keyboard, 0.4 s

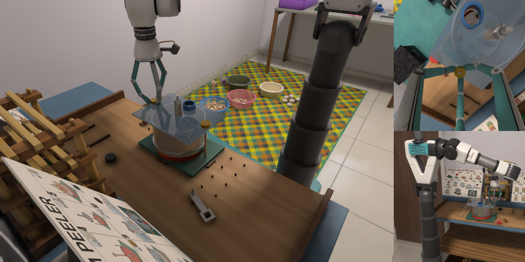R -147 406 709, 0 100 0, -54 0 -84, 21, tips 0 -16 198, 17 6 198, -12 11 198. Base. Camera 567, -1 60 80, 100 2 0

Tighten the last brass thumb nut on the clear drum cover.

> e7 z17 index -2 2 -1 middle -2 -2 1
